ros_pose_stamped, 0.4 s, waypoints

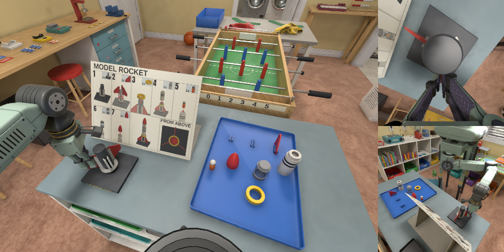R 532 347 68, -1 0 -100, -96 -30 1, 3. Base. Head 3 45. Camera 237 5 550, 70 4 -71, 6 -100 0
pose: {position: {x: 0.5320, y: 0.3474, z: 0.0677}, orientation: {x: 0.805, y: -0.594, z: -0.003, w: 0.004}}
gripper: {position: 0.0029}
base: {forward: 0.0000, left: 0.0000, turn_left: 0.000}
head: {pan: 0.058, tilt: 0.787}

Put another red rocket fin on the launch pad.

pose: {position: {x: 0.5320, y: 0.3474, z: 0.0674}, orientation: {x: 0.805, y: -0.594, z: -0.003, w: 0.004}}
gripper: {position: 0.0189}
head: {pan: 0.056, tilt: 0.786}
